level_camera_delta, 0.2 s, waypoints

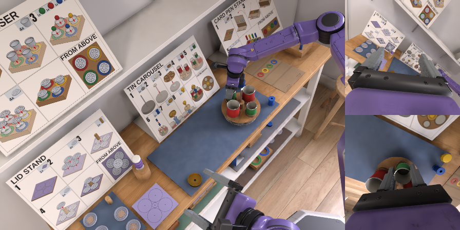R 100 1061 918, -15 99 3, 21 0 98, 41. L -35 695 296, -72 26 65, 51 -44 74, 94. Camera 1173, -12 79 61, 99 15 0

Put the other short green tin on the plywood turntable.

R500504500500500500490 L500500500500500500500
